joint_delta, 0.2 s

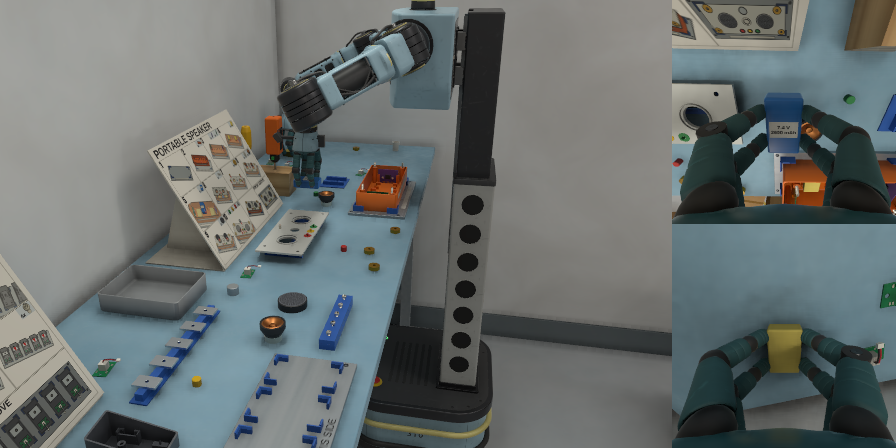R joints 72 51 -100 68 88 -64 -54, 523 -372 22, 0 0 -100, 30 95 0, 29, tips 19 -22 130, 19 23 131, -19 23 131, -19 -22 131. L joints 63 48 -90 127 -117 85 -10, 332 128 89, 0 0 -100, 0 -100 0, 31, tips 19 23 130, 19 -24 131, -19 -24 131, -19 23 131. Torso joints 755. Base. Camera -72 1611 597, 20 -90 -39, -98 -21 -1

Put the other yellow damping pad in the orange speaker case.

R500500500500500500500485t500530485i500455471m500456471r500544471 L500500500500500500500485t500470486i500546469m500546469r500455472 B500500500
